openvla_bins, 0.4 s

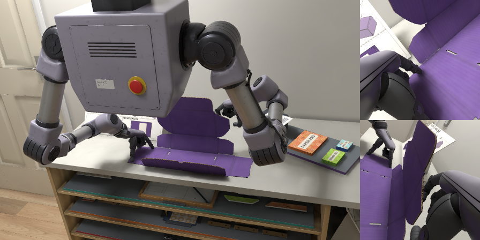R 193 13 1402, -12 86 50, -72 -42 55, 27, tips 15 18 108, 23 75 109, 5 43 74, -11 40 66, -27 37 59. L -164 140 1518, 24 91 35, -60 42 -68, 74, tips 16 15 122, 26 -104 125, 5 -44 74, -11 -40 66, -27 -37 60. Base. Camera 829, -9 -88 -47

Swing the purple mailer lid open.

114 142 114 130 90 85 70 128 128 128 128 128 128 128 128 128 128 128 128 128 128 128 128 128 128 128 128 128 157 127 126 128 128 127 128 128 128 128 128 128 128 128 128 128 128 128 128
